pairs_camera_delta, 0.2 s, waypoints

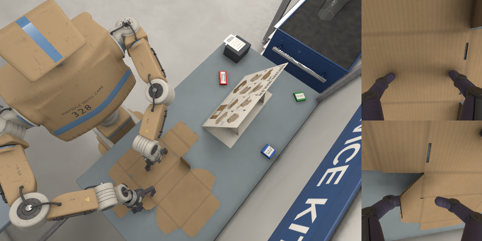R -150 374 940, 36 41 84, 64 -76 9, 45, tips 0 -31 130, 0 30 130. L -120 206 1027, 0 36 93, 69 -67 25, 103, tips 0 60 146, 0 -59 147. Base. Camera 1049, -1 -36 -93

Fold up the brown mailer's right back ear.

R: position x=+21 y=-26 z=-9 rotation rx=+2.3 ry=+1.5 rz=-1.7 grip=-1 thumb thumb_x=+0 thumb_y=+1 thumb_z=+0 index index_x=+0 index_y=+0 index_z=+0 | L: position x=-1 y=+4 z=+11 rotation rx=+0.3 ry=+0.1 rz=-0.1 grip=+1 thumb thumb_x=+0 thumb_y=-4 thumb_z=+1 index index_x=+0 index_y=-5 index_z=+0 | base forward=+0 left=+0 turn_left=+0.0
